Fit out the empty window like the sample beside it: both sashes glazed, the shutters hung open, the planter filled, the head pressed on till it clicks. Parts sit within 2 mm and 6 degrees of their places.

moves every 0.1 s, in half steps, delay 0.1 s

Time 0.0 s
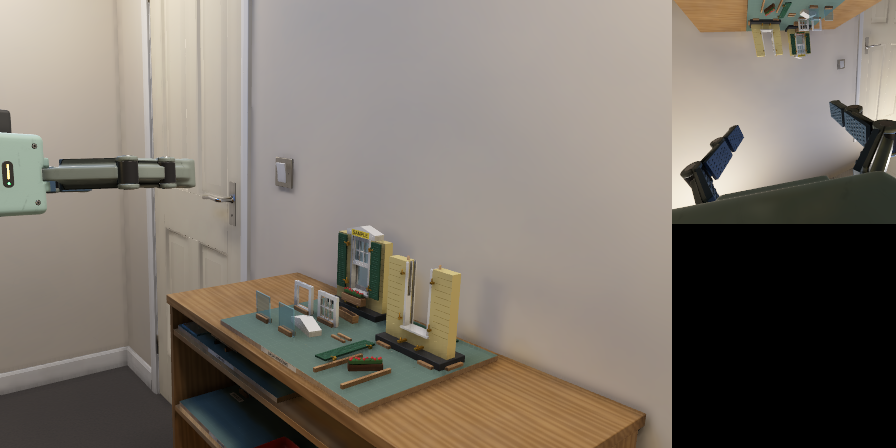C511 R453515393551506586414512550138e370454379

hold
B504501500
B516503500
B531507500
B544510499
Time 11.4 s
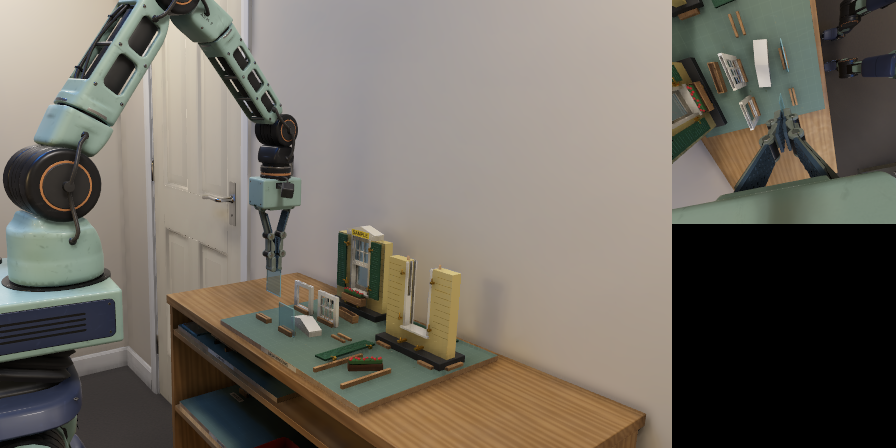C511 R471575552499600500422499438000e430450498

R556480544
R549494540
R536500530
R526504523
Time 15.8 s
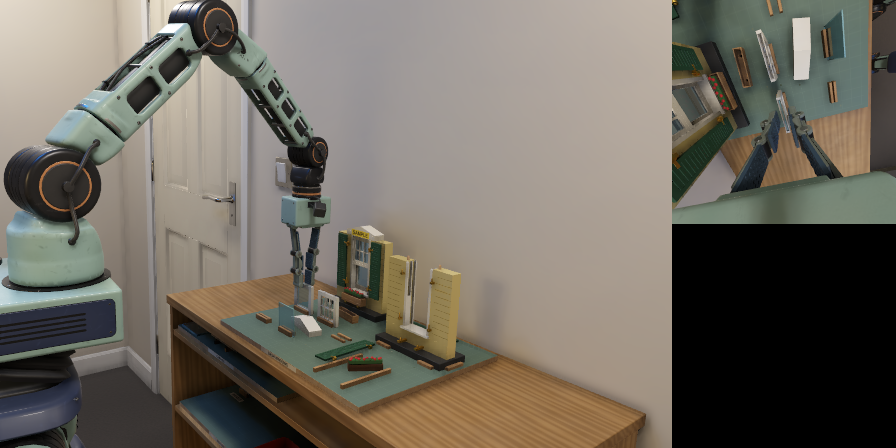C511 R485589563499600500422499438018e443464509

R500506500500502500500
R500502500
hold
R500500500500500500489
hold
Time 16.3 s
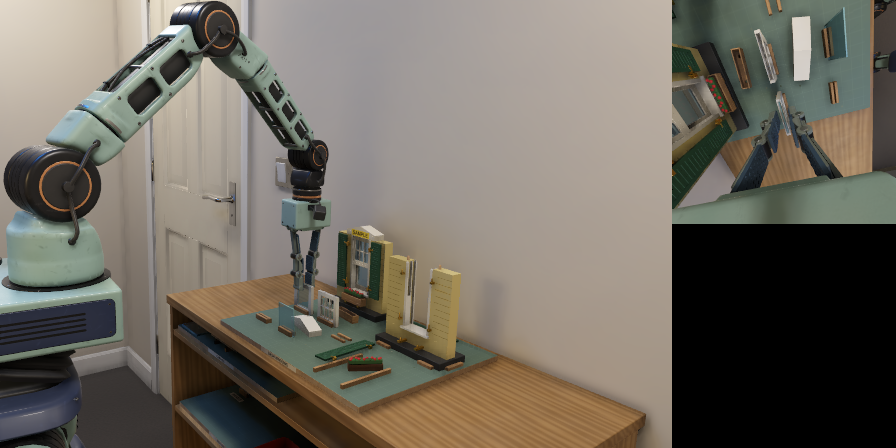C511 R485590563499600500421499438018e444465510

hold
hold
hold
hold
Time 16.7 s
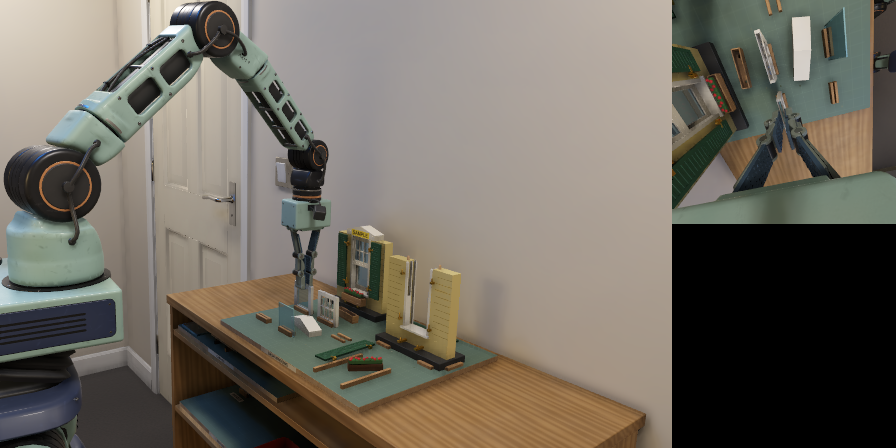C511 R485590563498600500421499438007e444465510

R500476500500500498497
R504450499
R514422490506500490500
R530404478512500483500
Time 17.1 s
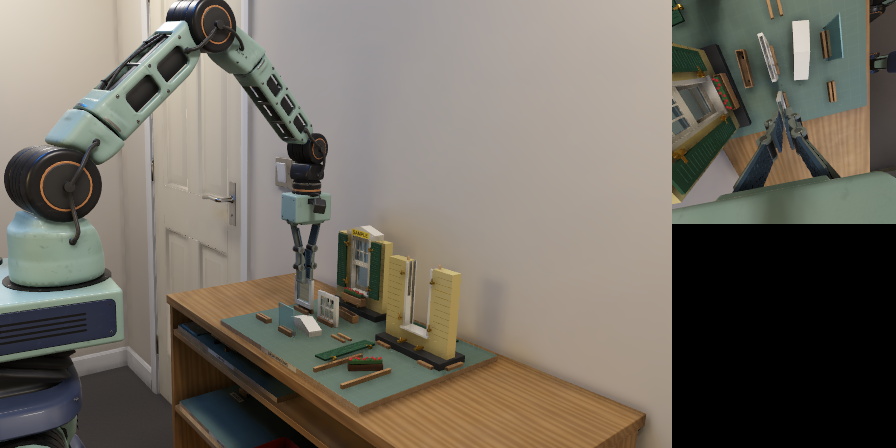C511 R485585563499600500421499438006e442463508

R545396464517500475500
R559404455518500471500
R570416448516500473500
R575422443513500476500
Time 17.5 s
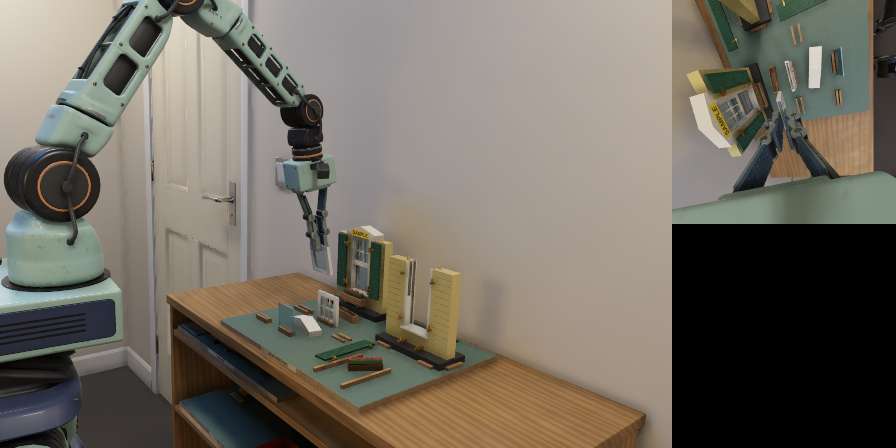C511 R495564556517598512423520440006e431450495

R580432438508500484500
R583440435504500493500
R586450430499500502500
R587460426492500510500
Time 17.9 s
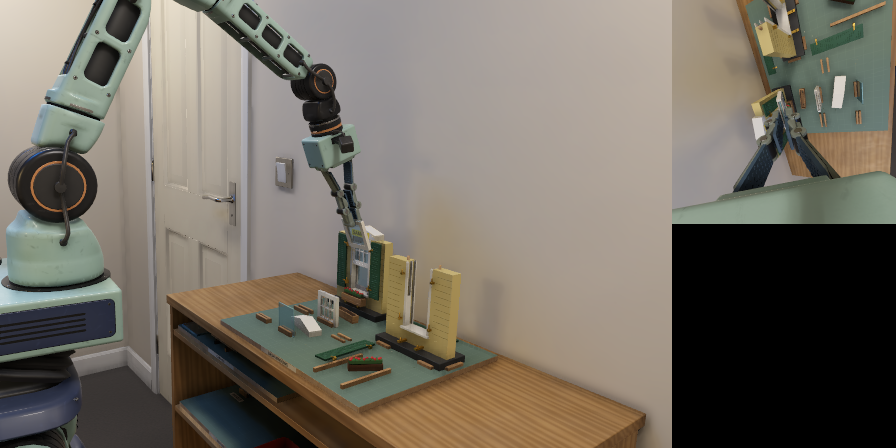C511 R512549543529594519427534442006e428445483

R587472424488500517500e570530493
R585480424485500522500
R575492428483500525500
R562502442485500522500
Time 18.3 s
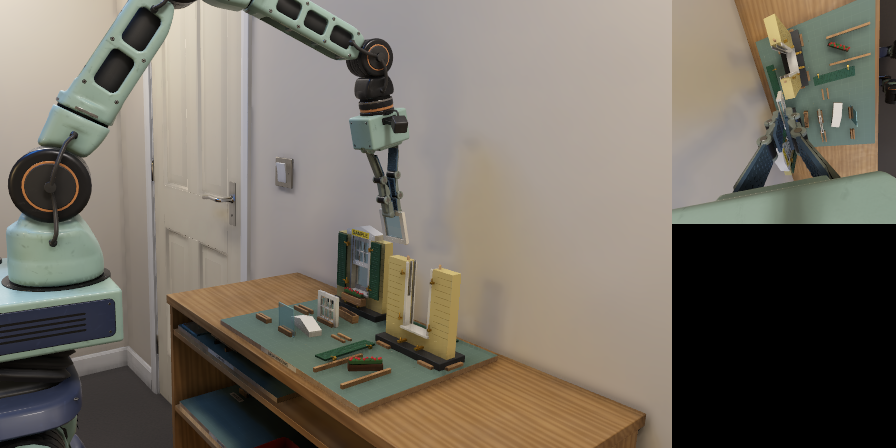C511 R533541524514598510423518439006e447454482

R546506454488500517500
R534508463489500513500
R526510471492502510500
R520512481496502507500
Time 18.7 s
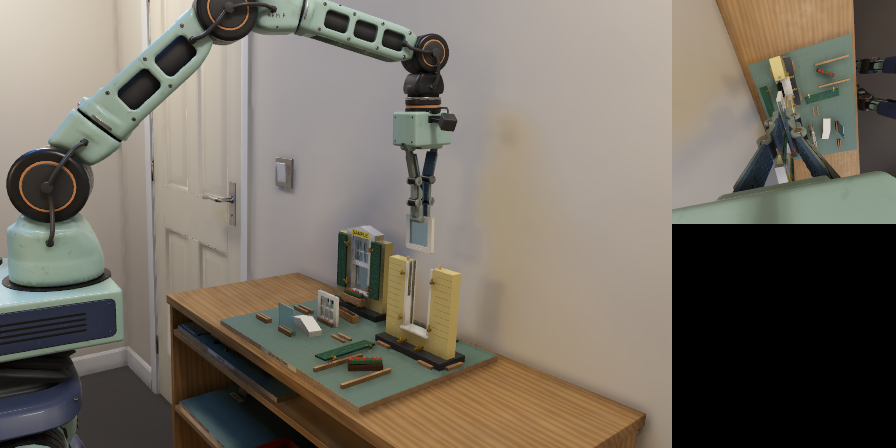C511 R542542515502600502422503438006e458463484

R512512489497500503500
R503512497
hold
hold
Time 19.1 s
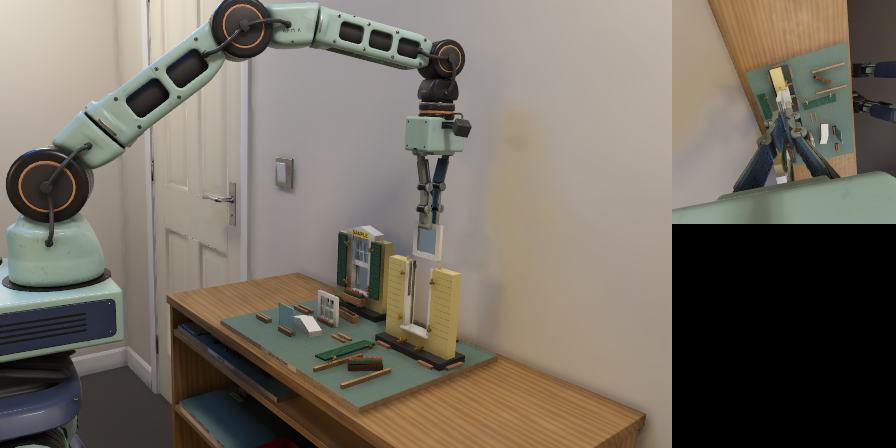C511 R545545513499600500422499438006e463468484

R500500500
hold
hold
hold
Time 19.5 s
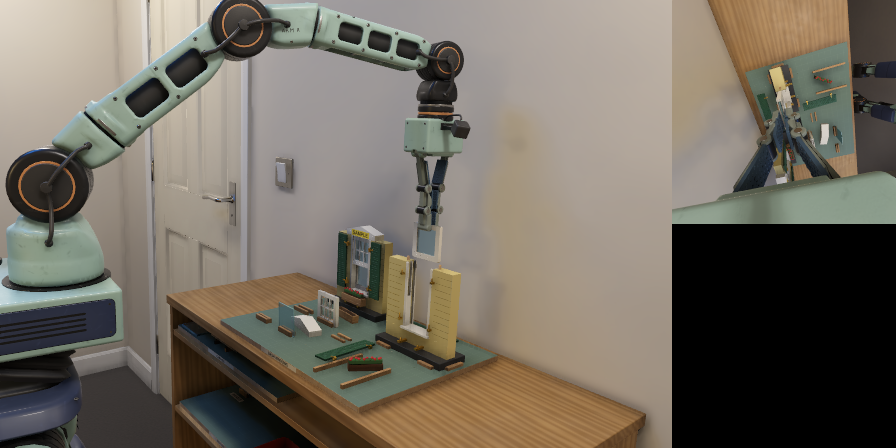C511 R544545513499600499422499438006e463468484

hold
R500502502
R500506502
R501510504502500501500
R501510504
R500510502
